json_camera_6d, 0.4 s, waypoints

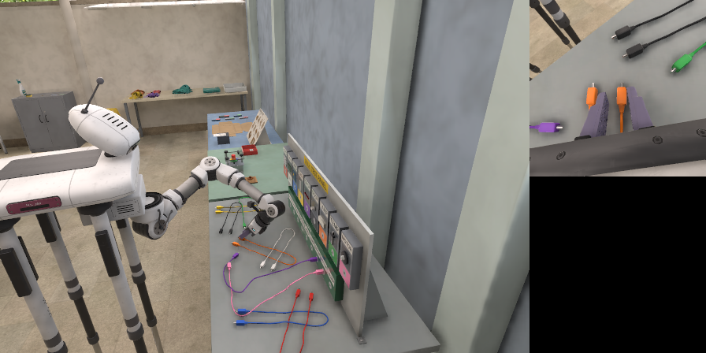R -96 262 1453, -63 56 54, 36 -40 84, 27. Base. Camera 879, -4 -91 -42
{"arm": {"position": [-0.096, 0.262, 1.453], "rotation": [-0.688, -0.724, -0.054, 0.358, -0.402, 0.843], "gripper": 0.027}, "base": [0.000, 0.000, 0.000]}

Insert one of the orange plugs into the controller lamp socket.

{"arm": {"position": [-0.098, 0.284, 1.466], "rotation": [-0.686, -0.726, -0.048, 0.366, -0.402, 0.839], "gripper": 0.027}, "base": [0.000, 0.000, 0.000]}
